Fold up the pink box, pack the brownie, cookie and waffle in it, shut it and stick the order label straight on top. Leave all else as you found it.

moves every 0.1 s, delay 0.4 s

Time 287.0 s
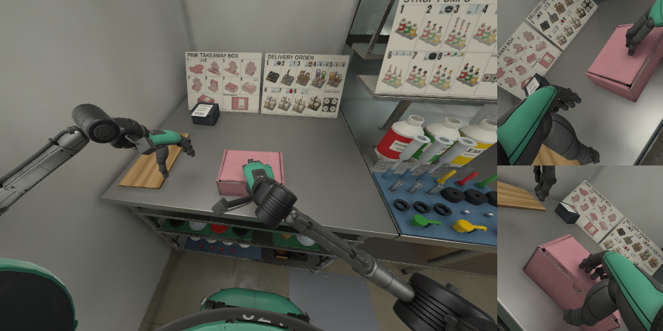C547 R500606324494595531482469593078t515505624i521598625m504598625r488589621l473591609e579596249 L445591335500600500448500414088t515505624i521402625m503402625r487401622l473402606e381564251 E507542

hold
hold
Ri500498500
R500503500i500497500
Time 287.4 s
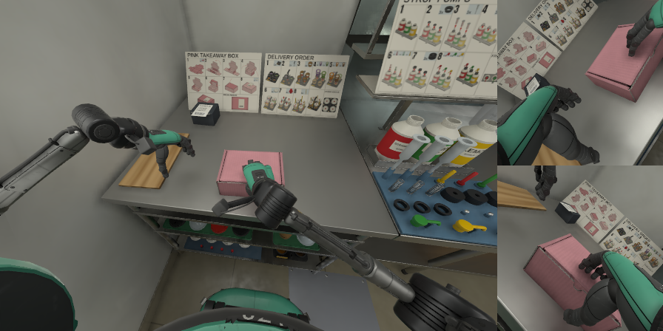C547 R500607325494595531482469593078t515505624i521597625m504597626r488590621l473591609e579596249 L445591335500600500448500414088t515505624i521402625m503402625r487401622l473402606e381564251 E507542

R500505500i500496500
R500505500m500498500
R500505500
R500505500
R500505499m500498500
R500506500
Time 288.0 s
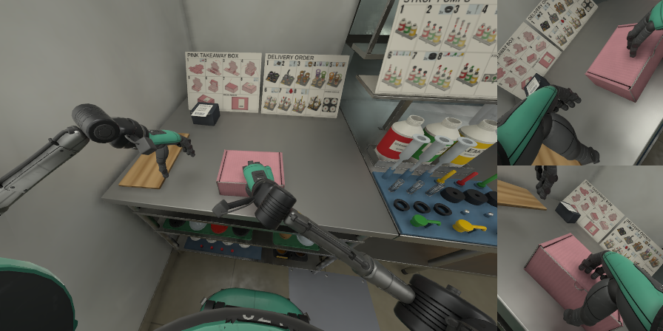C547 R500608325494595531482469593076t515505624i521594625m504597626r488590621l473591608e579596249 L445591335500600500448500414088t515505624i521402625m503402625r487401622l473402606e381564251 E507542

R500507500
R500507500i500498500
R500507500m501497501
R500508501i501497500
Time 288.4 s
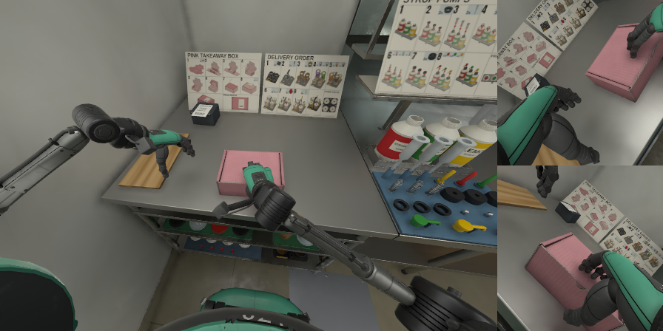C547 R500609325494595532482468593076t515505624i521594625m504598625r488590621l473591608e580596248 L445591335500600500448500414088t515505624i521402625m503402625r487401622l473402606e381564251 E507542

Rm501496501
R500509500
Rm501496502
Ri500497501
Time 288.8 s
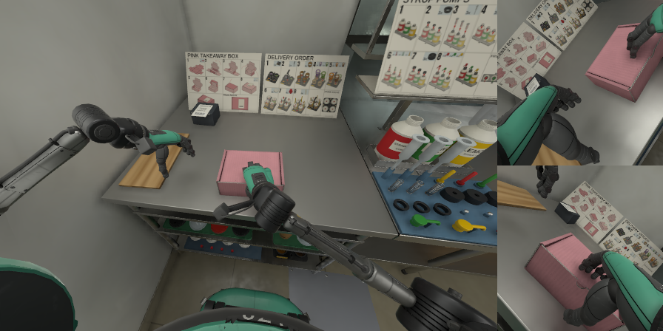C547 R500609325494594533482467593076t515505624i521594625m504598624r488590621l473591608e580596248 L445591335500600500448500414088t515505624i521402625m503402625r487401622l473402606e381564252 E507542

Ri500496501
R500509501
Rm501495502
R500510501
Ri500496500
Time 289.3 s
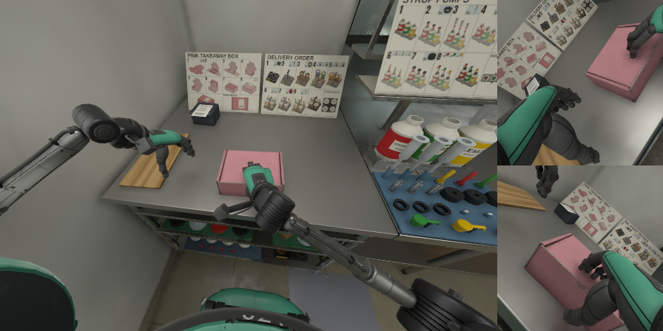C547 R500609325494594534483466592076t515505624i521594625m504598625r488590621l473591608e580596248 L445591335500600500448500414088t515505624i521402625m503402625r487401622l473402606e381564252 E507542

R500510500
Rm501495502
hold
Ri500496501
hold
R500509501m501494502
hold
R500510501
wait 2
Rm501494501
hold
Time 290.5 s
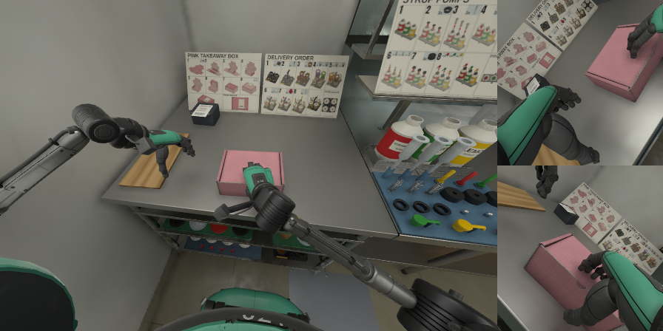C547 R500609325494594534483465592075t515505624i521592626m504597625r488590621l473591608e580596247 L445591335500600500448500414088t515505624i521402625m503402625r487401622l473402606e381564252 E507542

hold
R500509500
hold
R500510501i500496500
hold
Rm501494501
R500509500i499497500
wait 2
R500489497t500505500i500493500m500492500r500494500l500493501 L493500510504497498500t500494500i500506500m501505500r500505500l500505502
R501470495495498499500t500511500i500488500m500488500r500489500l500488501 L486500519508493496500t500488500i500512500m501511500r500510500l500510503
R504464498496494499500t500511500i500487500m500489500r500488500l500488500 L483501522510492496500t500488500i500512500m500512500r500511500l500512503
R508474500496489498500t500511500i500488500m500488500r500488500l500490499 L483501521510492496500t500488500i500512500m500512500r500511500l499512501
R513484502496485497500t500509500i500489500m500488500r500490500l500497500 L484500521510492496500t500489500i500512500m500512500r500511500l499506499
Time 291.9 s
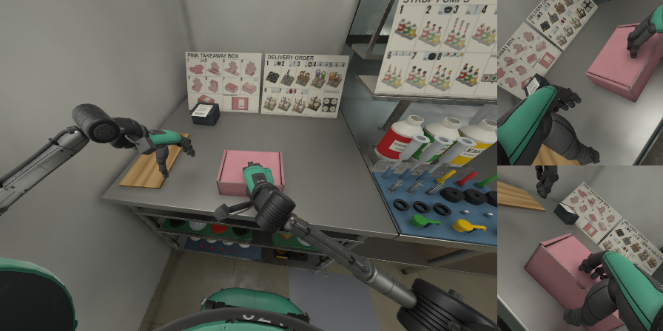C547 R500609325494594534482466592075t515505624i521592625m504597625r488590621l473591608e580596247 L445591335500600500448500414088t515505624i521402625m503402625r487401622l473402606e381564252 E507542

R515491504496483496500t500508500i500495500m500488500r500495500l500495500 L485500521511492497500t500489500i500512500m500512500r500512500l499503498
R515494506496482496500t500502500i500496500m500495500r500497500l500497500e525481507 L485501521511492497500t500491500i500505500m500505500r500507500
R515494507496482497500t500503500m500495500 L483502521510492496500t500498500i500504500m500505500r500505500l500504500
R515494506495482497500t501506499i500496500m500499500 L483501521510493496500t500497500r500503500
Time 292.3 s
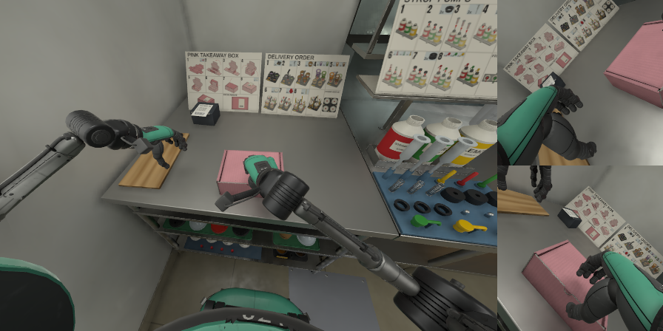C547 R502598323493596528474471592049t515516624i521577625m504582625r488577622l473576609e581594252 L439591344505599514458515410061t515491624i521416625m504415625r487413622l473418611e381567247 E507542

R514495505495482496500t500502500i500499500m500498500 L484501521511492496500t500496499i500504499m500503499
R514494505496482497500m500499500 L484501521511492497500t500499500i500501500m500501500
R514494505496482497500 L484501521510492497500t500499500i500499500
R514494505495482497500t500499500 L485501522510492496500t500501500m500499500
